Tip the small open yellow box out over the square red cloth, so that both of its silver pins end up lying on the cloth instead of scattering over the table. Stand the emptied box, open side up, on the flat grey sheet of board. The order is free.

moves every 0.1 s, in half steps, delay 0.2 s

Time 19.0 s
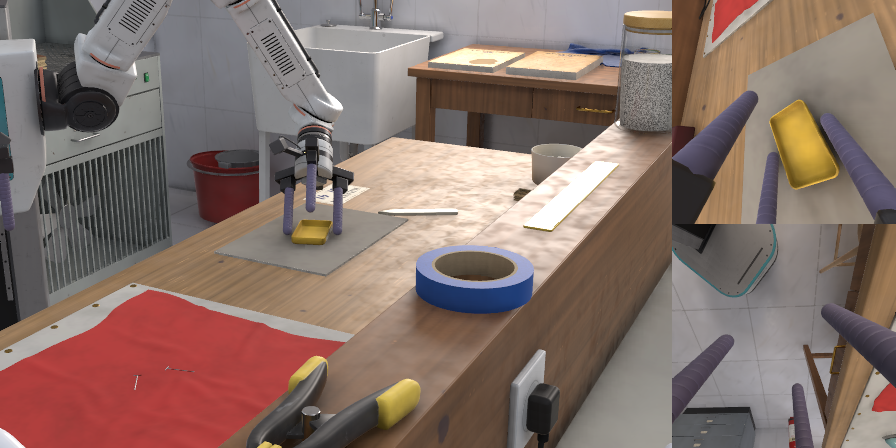C519 R361622597500600500596500527116e264541586 L492638647498564424414538535085e439517673

L497458507
L498436511e461474500
L497424517e456478481
L497420521e457482479
L500426524e463488477
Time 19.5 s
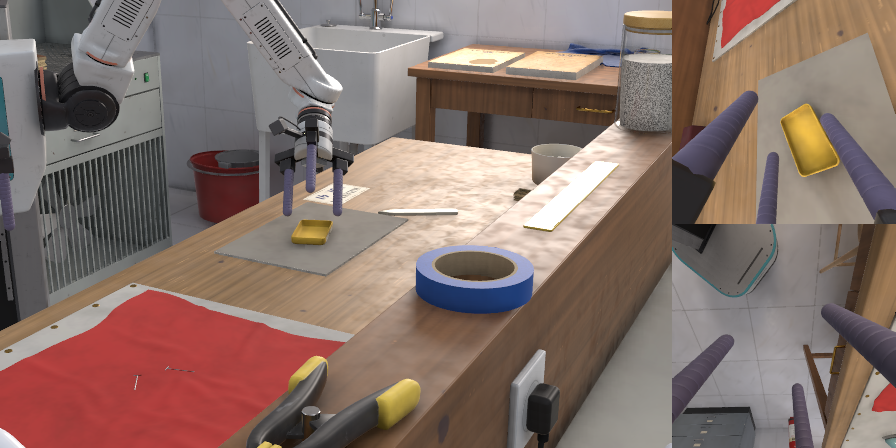C519 R361622597500600500596500527116e264541586 L492625649498564424414538534085e431512673

L500436524e471490486
L498446523e479488502
L498458518e485492503
L497472514e494500494
hold
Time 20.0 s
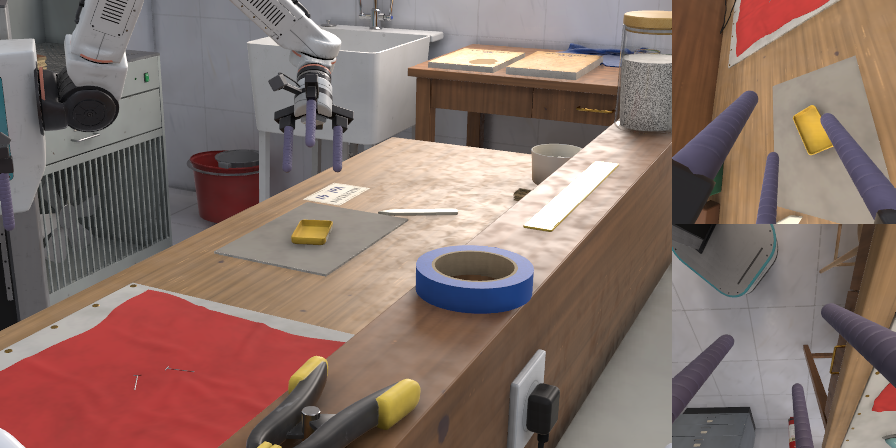C519 R361622597500600500596500527116e264541586 L492609655498564424414538534085e423508670

L498496501
hold
hold
hold
hold
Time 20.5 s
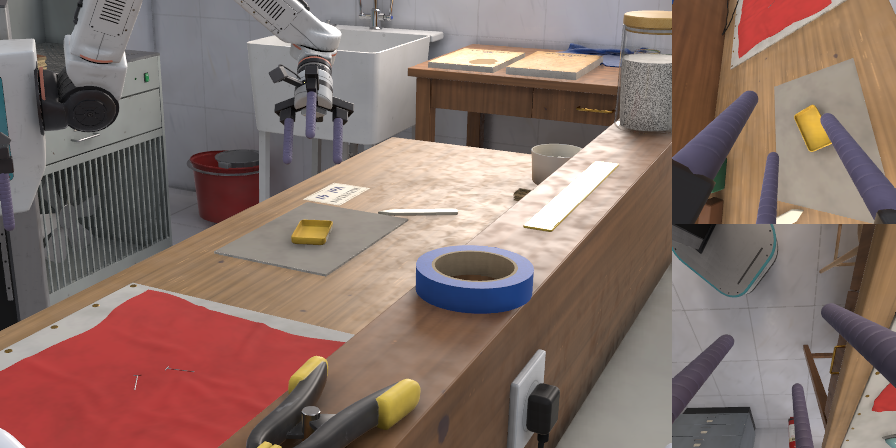C519 R361622597500600500596500527116e264541586 L492608656498564424414538535085e422508670

hold
hold
hold
hold
hold
